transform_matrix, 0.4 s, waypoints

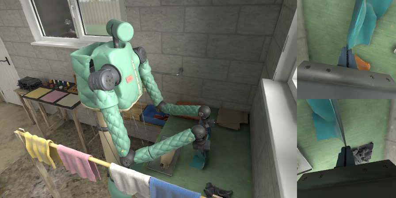R 724 -121 966, 28 1 -96, 96 0 28, 3. L 725 113 965, 28 0 -96, -96 0 -28, 3. Base. Camera 765 -1029 1974, -37 77 -53, 92 40 -6
right matrix: -0.003 0.959 0.283 0.724 1.000 0.002 0.005 -0.121 0.004 0.283 -0.959 0.966; gripper: 0.003
left matrix: 0.003 -0.960 0.281 0.725 -1.000 -0.003 0.000 0.113 0.001 -0.281 -0.960 0.965; gripper: 0.003
base: 0.000 0.000 0.000

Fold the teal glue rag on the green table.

right matrix: 0.004 0.972 0.237 0.759 1.000 -0.003 -0.003 -0.122 -0.002 0.237 -0.972 0.942; gripper: 0.004
left matrix: 0.000 -0.971 0.239 0.759 -1.000 0.000 0.003 0.115 -0.003 -0.239 -0.971 0.940; gripper: 0.004
